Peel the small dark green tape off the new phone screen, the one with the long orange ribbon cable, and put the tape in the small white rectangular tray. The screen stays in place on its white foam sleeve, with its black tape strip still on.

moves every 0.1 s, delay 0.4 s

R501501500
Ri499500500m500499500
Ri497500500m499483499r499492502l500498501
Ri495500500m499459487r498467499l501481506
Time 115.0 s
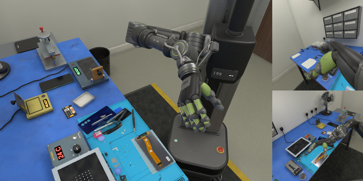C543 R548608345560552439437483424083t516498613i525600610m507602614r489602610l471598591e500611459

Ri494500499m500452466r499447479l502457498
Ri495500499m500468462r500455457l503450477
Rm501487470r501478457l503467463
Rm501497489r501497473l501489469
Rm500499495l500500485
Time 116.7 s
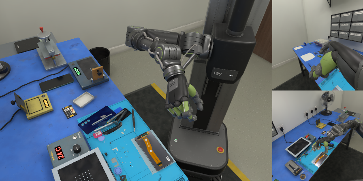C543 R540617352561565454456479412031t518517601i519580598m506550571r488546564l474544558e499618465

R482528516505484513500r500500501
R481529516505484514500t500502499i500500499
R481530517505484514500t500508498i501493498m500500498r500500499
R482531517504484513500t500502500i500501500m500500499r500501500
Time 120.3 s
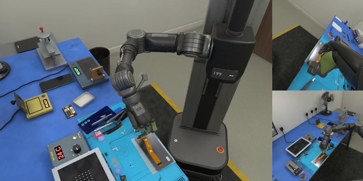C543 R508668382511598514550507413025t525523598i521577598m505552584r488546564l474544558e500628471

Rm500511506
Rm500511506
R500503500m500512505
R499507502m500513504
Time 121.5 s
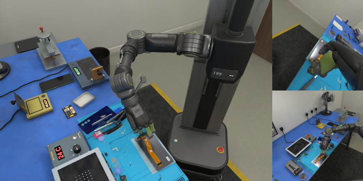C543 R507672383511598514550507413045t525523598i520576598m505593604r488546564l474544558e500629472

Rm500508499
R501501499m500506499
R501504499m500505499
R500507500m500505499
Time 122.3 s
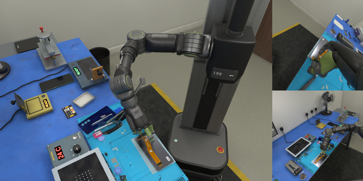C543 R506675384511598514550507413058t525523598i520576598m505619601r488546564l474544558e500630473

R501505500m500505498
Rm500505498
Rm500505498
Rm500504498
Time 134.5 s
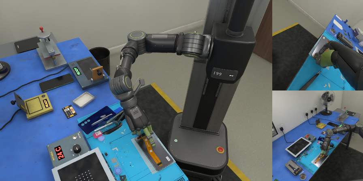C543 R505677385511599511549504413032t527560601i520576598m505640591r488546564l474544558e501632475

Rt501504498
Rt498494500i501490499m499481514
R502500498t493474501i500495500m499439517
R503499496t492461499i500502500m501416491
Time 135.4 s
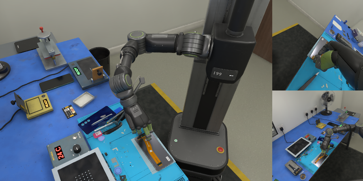C543 R506674384510599511549504413016t523545600i520572598m504582608r488546564l474544558e501631475

hold
Rm500500498
R499500502t499496504i498503505
R498500505
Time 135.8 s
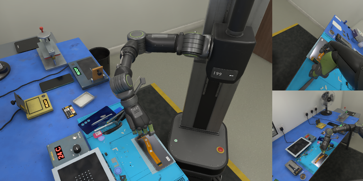C543 R506674383510599511549504413032t518518599i519583598m506550574r488546564l474544558e500631474

R497500505
R499501503
hold
hold
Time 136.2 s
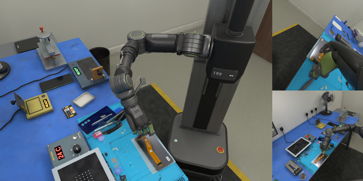C543 R506674383511599511549504413034t518517600i519584599m506550571r488546564l474544558e501631474

Rt507507501m499497499
Rt507513501m499498500
Rt504513500m499501504
Rt499511501m499501504
Rt499514498m500501504
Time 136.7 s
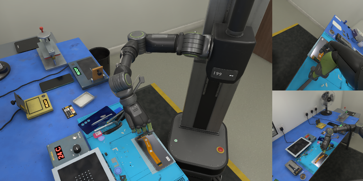C543 R505674385510599511549504413038t518514603i518586603m506550571r488546564l474544558e501632475

Rt500514498m500502504
Rt502513497m500502504
Rt502513497m500502504
Rt502513496m500502504
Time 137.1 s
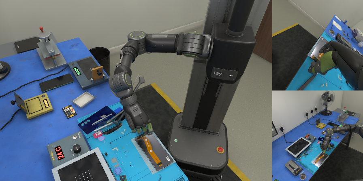C543 R505674385510599511549504413025t523526604i518586603m505549574r488546564l474544558e501632475

Rt502513495m500502504
Rt502512494m500502504
Rt502512494m500503504
Rt501510496m500503504
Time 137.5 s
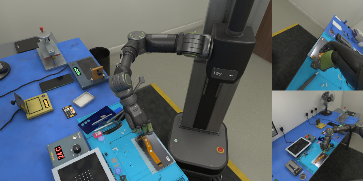C543 R505674385510599511549504413010t524542601i518586603m505551578r488546564l474544558e501632475

Rt501508497i500499500m501503504
Rt501507499m501503504
Rt501506499m500503504
Rt501506499m499503504
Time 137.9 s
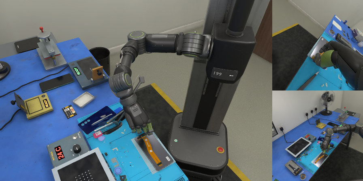C543 R505674385510599511549504413000t526557595i518587603m505552582r488546564l474544558e501632475

Rt501506499m499503504
Rt501507498m499504503
Rt501506497m499504503
Rt501504498m500504503
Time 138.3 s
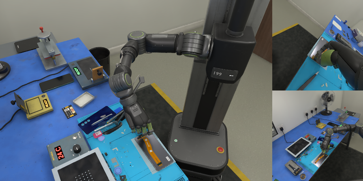C543 R505674385510599511549504413000t527566593i518587603m506555587r488546564l474544558e501632475

Rm500504503
Rm500504503
Rt500500501m500504503
Rm500505503
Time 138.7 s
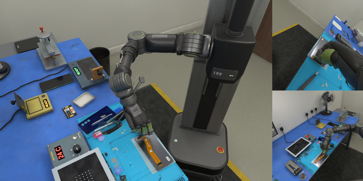C543 R505674385510599511549504413000t528573591i518586603m504559591r488546564l474544559e501632475

Rm501505503
Rm501505503
Rm501505502
Rt498489510m501505502
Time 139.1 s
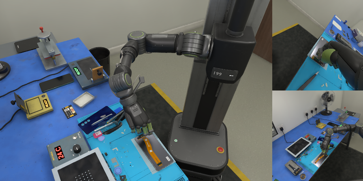C543 R505674385510599511549504413000t529575591i518586603m504564595r488546564l474544559e501632475

Rt497487512m500505502
Rt498488510m500505502
Rt499493506m500505502
Rm501506502
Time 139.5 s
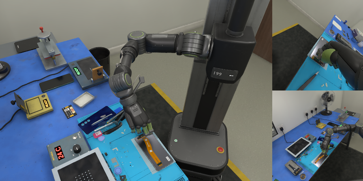C543 R505674385510599511549504413000t529575591i518587603m505570599r488546564l474544559e501632475

Rt500498502m501506502
Rt499497503m501506502
Rt499496503m500506501
Rt499496503m500506501
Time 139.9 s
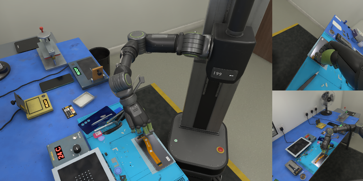C543 R505674385510599511549504413002t526562603i519587603m505575601r488546564l474544559e501632475

Rt499497502m500506501
Rm501506501
Rt500499501m501506501
Rt500499500m501506500
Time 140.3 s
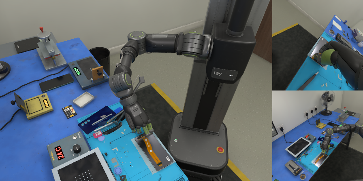C543 R505674385510599511549504413009t526559607i519587603m505581603r488546564l474544559e501632475

Rm501506500
Rm501506500
Rt500501500m500506500
Rt500501500m500506500
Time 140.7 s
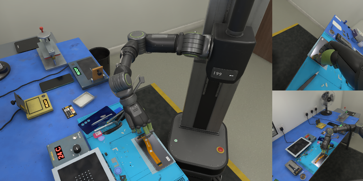C543 R505674385510599511549504413016t525556609i519587603m504588604r488546564l474544559e501632475

Rm500506499
Rm500506499
Rm500506499
Rm500506499
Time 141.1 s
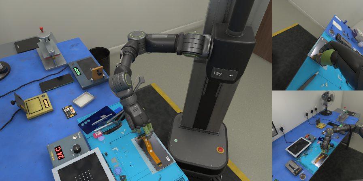C543 R505674385510599511549504413020t525555609i518586603m505596604r488546564l474544559e501632475

Rm500506499
R500503501m500506498
R499505502501500500500m500506498
R499506503m500505499
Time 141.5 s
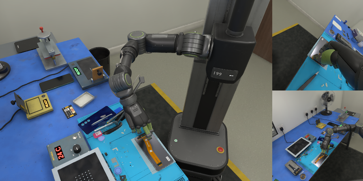C543 R505674385510599511549504413023t525556609i518586603m505603604r488546564l474544559e501632475

R499506503501500500500
R499506503501500500500m500502500
R499506502m500502500
R500504501501500500500m500502500
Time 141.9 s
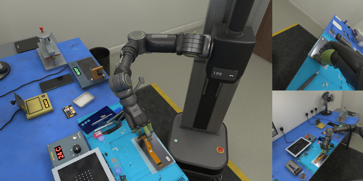C543 R505675385511599511549505413026t525556609i518586603m505611602r488546564l474544559e501632475

Rm500502500
Rm500502500
Rm500502500
Rm500502500
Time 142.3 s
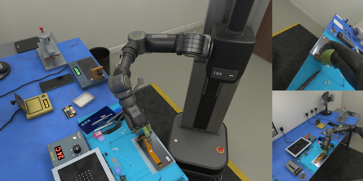C543 R504677386511599512549506413028t525556609i518586603m505614602r488546564l474544559e501632476

Rt501503498m500502500
Rm500502500
Rm500502500
Rm500503499
hold
Rm500503499
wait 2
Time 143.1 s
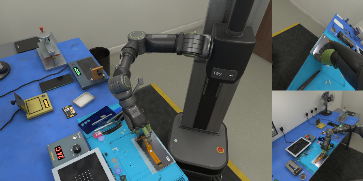C543 R504677387511599513549506413028t526559607i518586603m505621601r488546564l474544559e501632476

Rm500502500
hold
Rm500502500
Rm500502499
Rm500502499
R501501500500500499500m500502499
R501503501497500498500m500502499
R500504502494501497500
R500505502492502496500m500502499
R500505502492502495500
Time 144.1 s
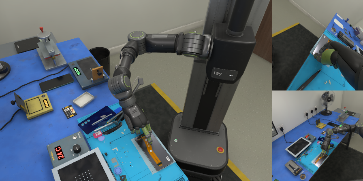C543 R504677387511599513549506413031t526559606i518586603m505627600r488546564l474544559e501632476

R500505502492501495500t500501500
R500505502492501495500m500501500
R500504501495501497500m500501500
Rm500502499
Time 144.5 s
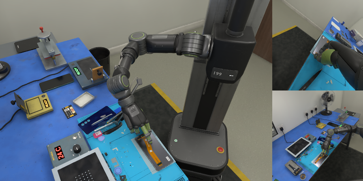C543 R504678387516599504548496412032t526559607i518586603m505629599r488546564l474544559e502635479

hold
Rt500499500m500502499
hold
R501500500501498501500t500498501
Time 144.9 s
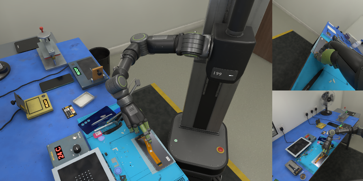C543 R504680387521598495546486412032t526560607i518586603m505630598r488546564l474544559e505639483

R501500499503494502500t499500500m500501499
R501500498504491503500t500500499
R500501497505491503500t500500499
R500501498504493503500t500501500
Rt500502499
R501501500
